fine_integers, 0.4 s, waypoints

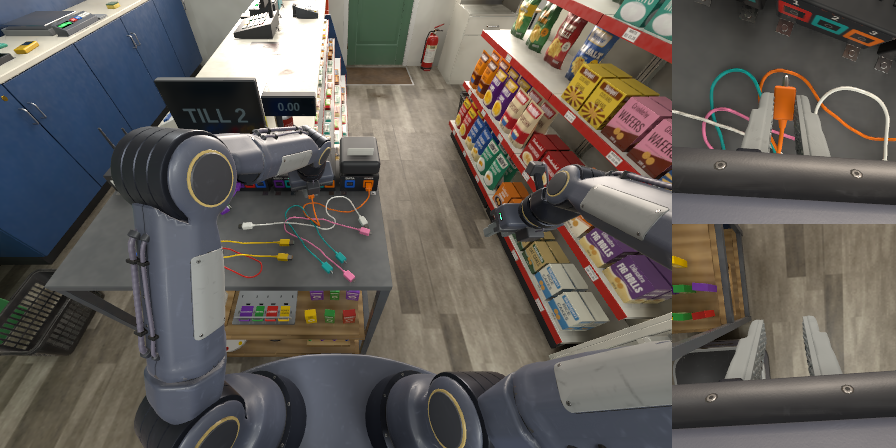R 415 -383 1010, 34 0 -94, 1 -100 0, 31. L 593 73 964, 33 9 -94, 25 -97 -1, 17. Base. Head 0 52. Camera 48 -1 1506, 62 0 -79, 0 -100 0
41479,-38312,101031,-30906,-128,-5452,3101,59303,7295,96423,-30206,-3832,-5359,1672,0,0,0,-16,9015

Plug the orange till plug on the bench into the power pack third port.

41473,-38313,101030,-30913,-132,-5454,3101,62118,1983,92990,-30911,-77,-5494,17,-3,-2,-1,-31,8994
